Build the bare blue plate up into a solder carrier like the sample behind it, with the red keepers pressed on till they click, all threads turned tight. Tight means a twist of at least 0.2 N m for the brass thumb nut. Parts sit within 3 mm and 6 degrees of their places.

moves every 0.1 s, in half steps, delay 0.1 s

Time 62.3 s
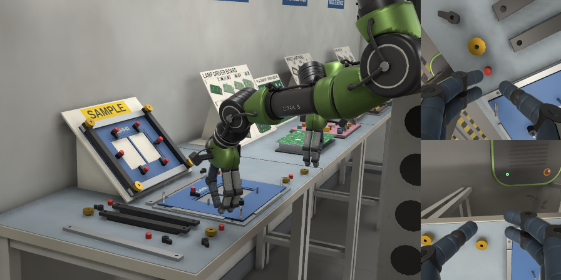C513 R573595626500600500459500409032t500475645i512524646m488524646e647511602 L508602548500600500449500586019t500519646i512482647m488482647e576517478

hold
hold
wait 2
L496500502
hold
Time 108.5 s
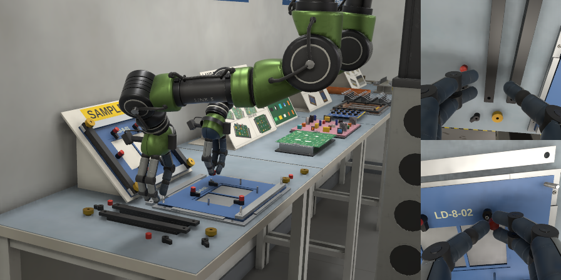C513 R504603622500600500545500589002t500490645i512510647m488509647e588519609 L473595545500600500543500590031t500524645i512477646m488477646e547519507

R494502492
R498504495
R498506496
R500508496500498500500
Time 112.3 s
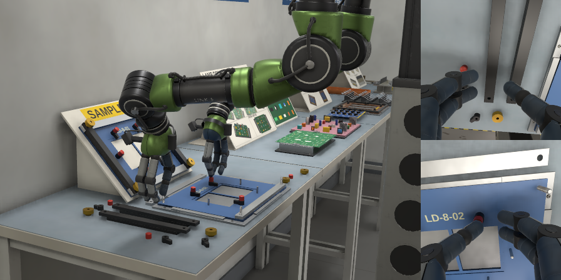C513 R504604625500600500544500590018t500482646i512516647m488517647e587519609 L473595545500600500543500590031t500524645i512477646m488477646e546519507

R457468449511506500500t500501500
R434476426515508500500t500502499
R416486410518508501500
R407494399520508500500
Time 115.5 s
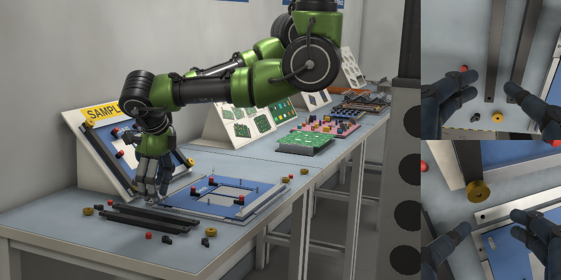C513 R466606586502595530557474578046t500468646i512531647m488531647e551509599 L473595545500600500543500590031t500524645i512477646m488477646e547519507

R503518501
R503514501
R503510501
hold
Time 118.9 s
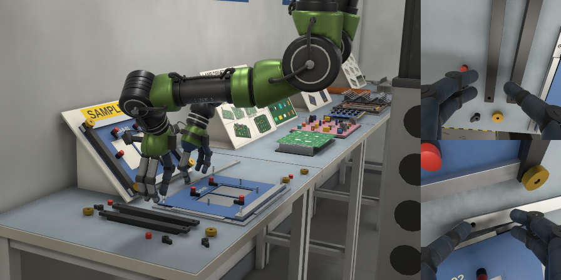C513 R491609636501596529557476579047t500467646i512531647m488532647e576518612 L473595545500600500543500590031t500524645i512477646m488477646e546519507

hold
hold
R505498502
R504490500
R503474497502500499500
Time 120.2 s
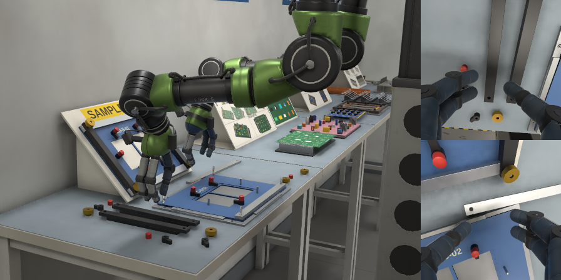C513 R494597634502595530557475578046t500468646i512531647m488532647e584519609 L473595545500600500543500590031t500524645i512477646m488477646e547519507

hold
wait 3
Rt500494502i500506502m500506501
Rt500480504i500520503m500520503
Rt500469502i500529502m500533501
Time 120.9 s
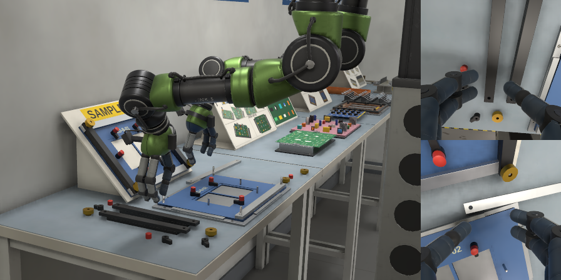C513 R494596634502595530557475578049t500466646i512532647m488532647e584519609 L473595545500600500543500590031t500524645i512477646m488477646e547519507

Rt500465498i500535498m500534498
Ri500526497m500524497
Rt500487497m500513497
hold
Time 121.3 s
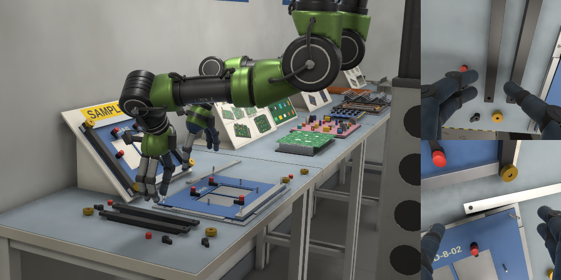C513 R494596634502595530557475578122t500430647i512569648m488569648e584519609 L473595545500600500543500590031t500524645i512477646m488477646e547519507

hold
B500499500
B500491500
B500476500
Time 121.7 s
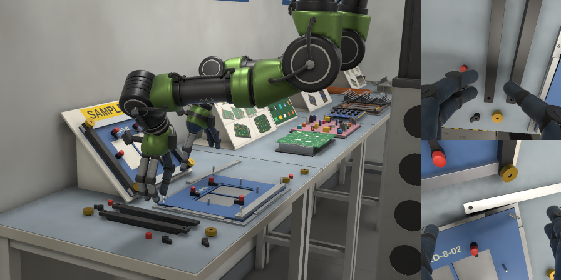C513 R494596634502595530557474578126t500425646i512574647m488574646e584519609 L473595545500600500543500590031t500524645i512477646m488477646e547519507

R504500505 B500463500
B500457500
B501462500
B501474500
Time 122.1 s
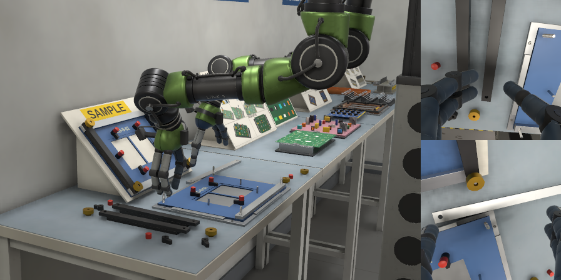C513 R501596649502596530557475578126t500425646i512574647m488574646e590519621 L480595560499600500543500590031t500524645i512477646m488477646e553519519

hold
hold
hold
hold
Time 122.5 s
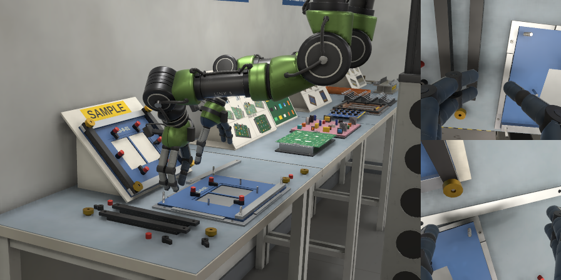C513 R503596652502596530557475578126t500425646i512575647m488574646e593519628 L481595563500600500543500590031t500524645i512477646m488477646e555519526

hold
hold
hold
hold
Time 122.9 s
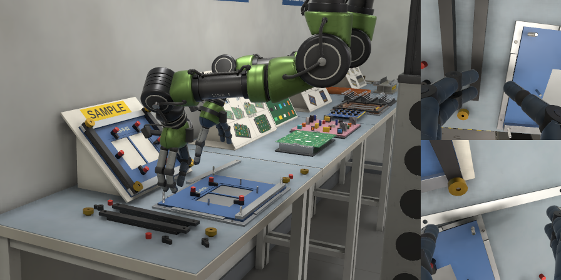C513 R503596652502595530557475578126t500425646i512575647m488574646e593519627 L481595563499600500543500590031t500524645i512477646m488477646e555519525

hold
hold
hold
hold
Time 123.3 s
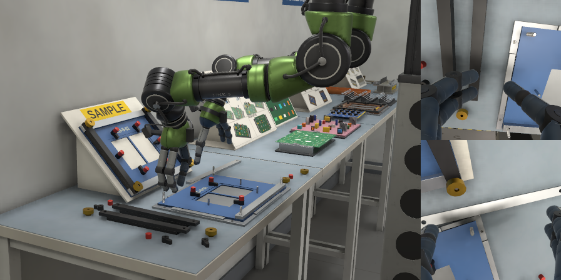C513 R503596652502595530557474578126t500425646i512575647m488574646e593519627 L481595563500600500543500590031t500524645i512477646m488477646e555519525

hold
R503500503498486496500t500502500i500497500m500497500 L501500502500514500500
R503500503497470493500t500510500i500489500m500488500 L498502501500530500500
R502498504495448485500t500511500i500488500m500488500 L493504499500552500500
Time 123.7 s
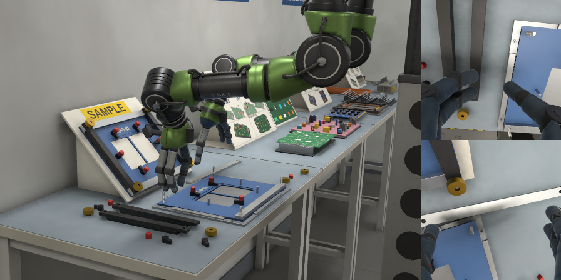C513 R503596652502596529554474580126t500427646i512572647m488572647e593519627 L481595563500600500546500589031t500524645i512477646m488477646e555519525

R502500504495430478500t500511499i500490499m500488500 L492506497499570503500
R502500505493414475500t500510499i500490499m500489500 L490506498501588508500
R504502509492402473500t500511500i500490500m500488500 L490506498503598516500
R504500509491394471500t500512500i500489500m500488500 L490506498504604524500
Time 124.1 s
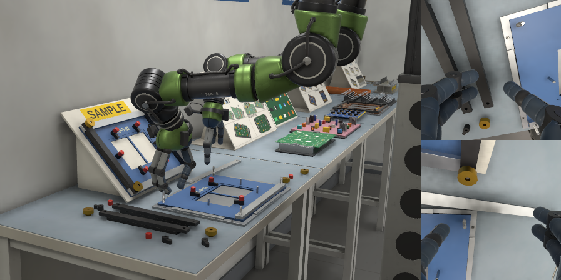C513 R503596653501596528515473595098t500441645i512557647m488556647e587518629 L479596563497600501577502564031t500524645i512477646m488477646e549519527

R506500508492390473500t500512500i500488500m500488498 L493508499501604528500
R506502508495388478500t500512495i500489496m500488492 L491508500497606528500
R508504507497388484500t500512490i500488491m500487487 L490508498493608523500
R505504506501388488500t500513485i500487485m500488487 L488510499487608519500
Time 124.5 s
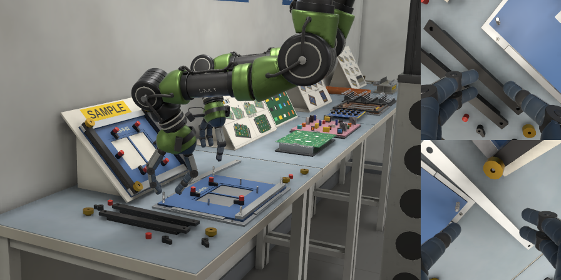C513 R504597655498597524454478586068t500456643i512543645m488540642e577516632 L477598563484598507598515510031t500524645i512477646m488477646e548519528

R505506506504388489500t500512488i500489487m500489491 L487510499482608514500
R505506506505388487500t500511493i500490492m500490496 L487508499480608509500
R506508508505388482500t500506498i500494498m500496499 L487508499477608503500
R506508508505388476500t500503498i500497499m500498499 L487508499477608497500
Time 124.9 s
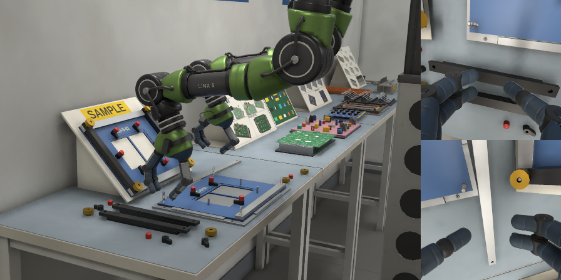C513 R504598656490597522411481541039t500471630i512529631m488526631e574515632 L475600562481598509584521451031t500524645i512477646m488477646e546519529

R506508508503390472500t500503500i500497500m500497500 L487508501475606489500
R503508507499392468500t500502500i500499500m500498500 L486506502475606483500
R501508508495392465500t500502500i500499500m500498500 L487506499478606479500
R503508507493392466500 L487504499482608484500
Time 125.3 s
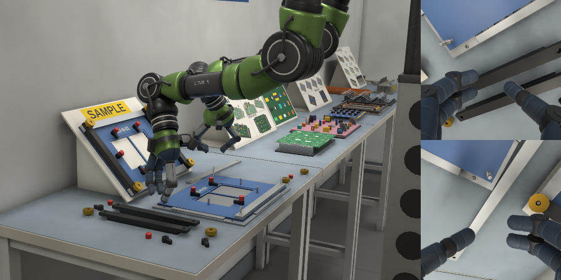C513 R504600658492598517402496481033t500474629i512526630m488524631e572514631 L472601563492600505542508409031t500524645i512477646m488477646e541518533

R503508507492390468500t500502499i500498499m500498499 L488504499488608488500
R506508508493390475500t500502500i500497500m500499500 L492504497493602494500
R508510507492388482500i500499500m500499500 L495502498497592497500
R508510507492388488500t500501500i500499500m500498500 L497502497498574501500
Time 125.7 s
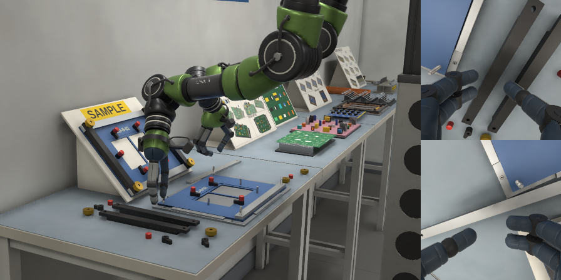C513 R504601659501599510432508427030t500476629i512524630m488523630e571514629 L470602562500600500484500401031t500524645i512477646m488477646e540518534

R506512508493386490500i500499500m500499500 L497500499498556501500
R504512509492386493500m500501500 L498500501499536503500
R504512509493386494500m500501500 L500500500
R504510509492386497500
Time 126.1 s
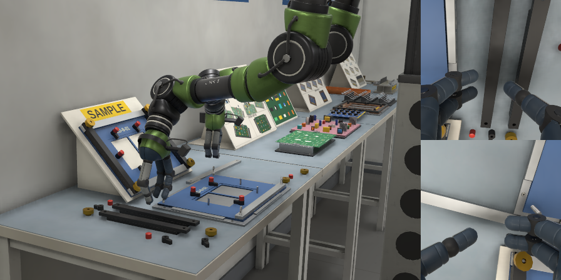C513 R505604660502600505489506401029t500477629i512523630m488522630e580517628 L470602562500600499455499411031t500524645i512477646m488477646e544519531

R506510508492386497500
R505510506493388499500
R505510506494394501500
R503510507495406502500
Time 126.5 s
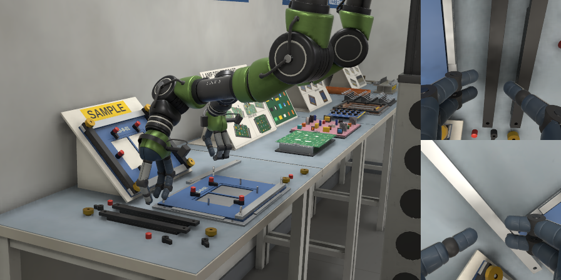C513 R506606661503600502550500414029t500477629i512523630m488523631e591519627 L470602562500600499453499412031t500524645i512477646m488477646e545519531

R503508507495422502500
R501504506495442504500
R502502504497458503500
R501500502499474503500
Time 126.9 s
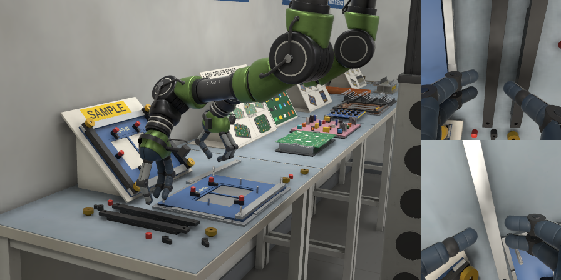C513 R506607662502600499582498442029t500477629i512523630m488523631e595519627 L470602562500600499453499412031t500524645i512477646m488477646e545519531

hold
hold
hold
hold
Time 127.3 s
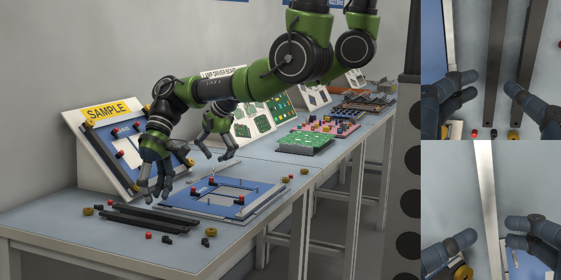C513 R506607662501600499586499449029t500477629i512523630m488523631e596519627 L470602562499600499453499412031t500524645i512477646m488477646e545519531

hold
R502500499
R502502499
R503510501
R503518503
R503530503
R503536503
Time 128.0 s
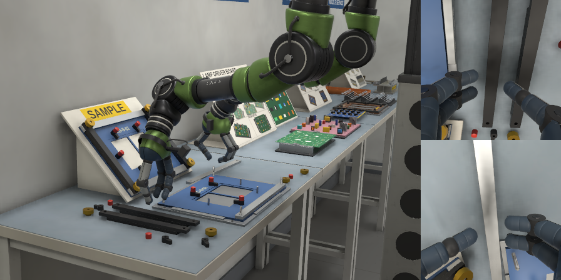C513 R506609663501600499586499449029t500477629i512523630m488523631e595519627 L470602562499600499453499412031t500524645i512477646m488477646e545519531

R503538501
R503534501
R502526499500500500500
R502518499
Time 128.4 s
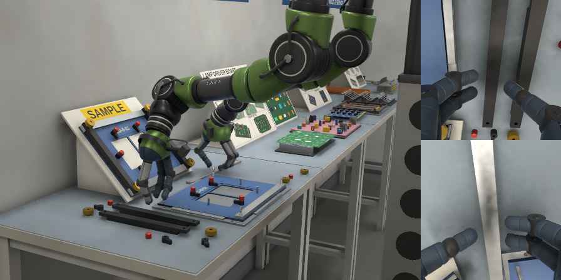C513 R506615663501600499586498449029t500477629i512523630m488523631e593519628 L470602562499600499453499412031t500524645i512477646m488477646e545519531

R502510499
R502506499
Rt500499501
hold
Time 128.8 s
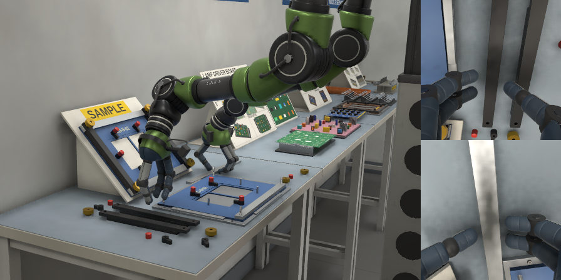C513 R506617663501600499586498449028t500477628i512523630m488523631e591519629 L470602562499600500453499412031t500524645i512477646m488477646e545519531

hold
Rt500504501i500496500m500495500
hold
Rt500504501i500496501m500495500
Rt500505500i500496500m500495500
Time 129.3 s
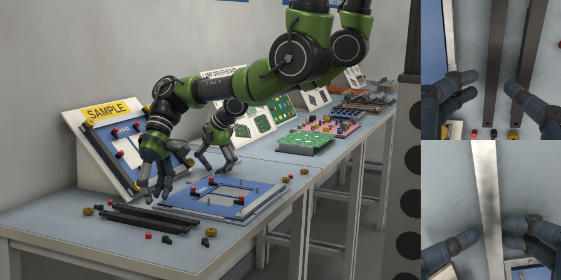C513 R506617663501600499586499449023t500480629i512520630m488519631e591519629 L470603562499600499453499412031t500524645i512477646m488477646e545519531

R505502498t500505500i500495500m500501500
Rt500505500i500495500m500501500
Rt500499500i500500501m500499500
Rt500507496i500495497m500492497
Rt500515490i500489493m500487494
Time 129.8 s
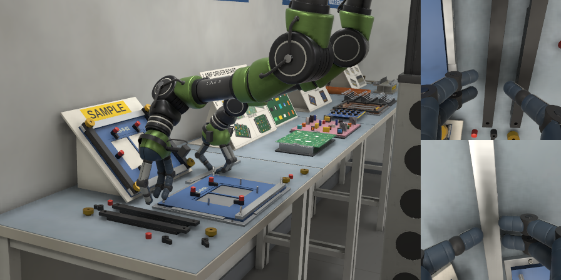C513 R506617663501600499586499449017t500483630i512517631m488518631e591519629 L470602562499600500453499412031t500524645i512477646m488477646e545519531

Rt500520485i500485490m500484491
R504494498t500518487i500486492
R504482498t500514492i500485492m500485492
R503456497m500484492
